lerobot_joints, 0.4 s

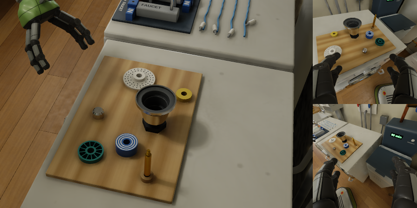R joints 4 9 42 84 95 -129 102, 590 -52 267, 36 70 -61, 85 -52 -10, 126, tips 18 -74 147, 18 74 147, -18 74 147, -18 -74 147. L joints 70 -40 59 99 95 -128 76, 358 413 141, 73 -14 -66, -15 -99 5, 118, tips 18 67 147, 18 -67 147, -18 -67 147, -18 67 147. Torso joints 736. Base. Camera 944 -181 807, -34 61 -71, 85 53 5
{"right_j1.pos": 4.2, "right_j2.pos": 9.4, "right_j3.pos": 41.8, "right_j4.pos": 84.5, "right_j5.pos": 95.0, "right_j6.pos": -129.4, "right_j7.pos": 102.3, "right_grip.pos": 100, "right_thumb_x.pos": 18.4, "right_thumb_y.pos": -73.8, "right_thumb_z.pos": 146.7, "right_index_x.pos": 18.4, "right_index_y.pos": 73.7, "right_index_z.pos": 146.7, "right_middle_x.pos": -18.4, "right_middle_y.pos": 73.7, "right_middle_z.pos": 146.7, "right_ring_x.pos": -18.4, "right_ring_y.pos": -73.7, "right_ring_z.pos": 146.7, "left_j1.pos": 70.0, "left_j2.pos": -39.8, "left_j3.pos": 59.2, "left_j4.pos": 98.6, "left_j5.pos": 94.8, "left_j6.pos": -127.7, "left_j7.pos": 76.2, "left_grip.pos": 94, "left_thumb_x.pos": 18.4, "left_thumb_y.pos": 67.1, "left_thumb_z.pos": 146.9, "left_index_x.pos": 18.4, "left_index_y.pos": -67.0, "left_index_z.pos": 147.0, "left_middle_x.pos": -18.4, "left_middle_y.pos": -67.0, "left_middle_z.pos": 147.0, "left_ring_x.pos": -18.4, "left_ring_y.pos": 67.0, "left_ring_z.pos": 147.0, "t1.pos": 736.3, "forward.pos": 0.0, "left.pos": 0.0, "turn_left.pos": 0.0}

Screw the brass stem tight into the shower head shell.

{"right_j1.pos": 4.3, "right_j2.pos": 9.4, "right_j3.pos": 41.8, "right_j4.pos": 84.5, "right_j5.pos": 95.1, "right_j6.pos": -129.5, "right_j7.pos": 102.3, "right_grip.pos": 100, "right_thumb_x.pos": 18.4, "right_thumb_y.pos": -73.8, "right_thumb_z.pos": 146.7, "right_index_x.pos": 18.4, "right_index_y.pos": 73.6, "right_index_z.pos": 146.7, "right_middle_x.pos": -18.4, "right_middle_y.pos": 73.6, "right_middle_z.pos": 146.7, "right_ring_x.pos": -18.4, "right_ring_y.pos": -73.6, "right_ring_z.pos": 146.7, "left_j1.pos": 54.2, "left_j2.pos": -26.8, "left_j3.pos": 65.4, "left_j4.pos": 84.4, "left_j5.pos": 80.5, "left_j6.pos": -130.4, "left_j7.pos": 93.4, "left_grip.pos": 72, "left_thumb_x.pos": 18.4, "left_thumb_y.pos": 55.6, "left_thumb_z.pos": 146.9, "left_index_x.pos": 18.4, "left_index_y.pos": -49.5, "left_index_z.pos": 146.9, "left_middle_x.pos": -18.4, "left_middle_y.pos": -49.5, "left_middle_z.pos": 146.9, "left_ring_x.pos": -18.4, "left_ring_y.pos": 49.5, "left_ring_z.pos": 146.9, "t1.pos": 736.3, "forward.pos": 0.3, "left.pos": 0.0, "turn_left.pos": 0.0}
